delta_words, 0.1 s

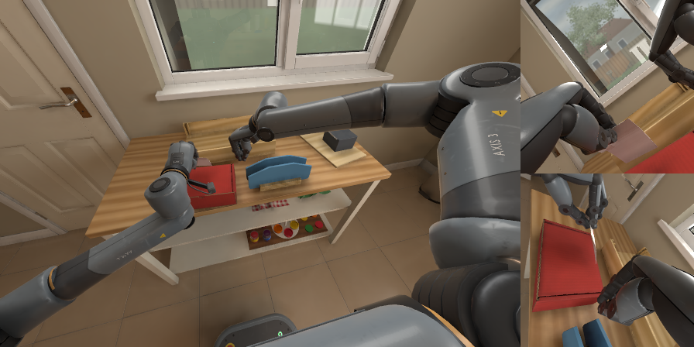R -65 401 481, 0 100 0, -87 0 49, 0, tips 17 40 123, 24 52 125, 6 50 125, -13 52 121. L -220 372 445, -11 71 69, 11 70 -70, 0, tips 17 -38 123, 24 -49 125, 6 -51 124, -13 -47 120. Base. Camera 566, 0 71 70, 100 0 0

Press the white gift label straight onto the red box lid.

R left 40 down 12 away 7 ccw 5t501503499i500497499m500500500r499501500 L right 0 tipaway 0t503485494i499510496m500504498r500500500 B500500500
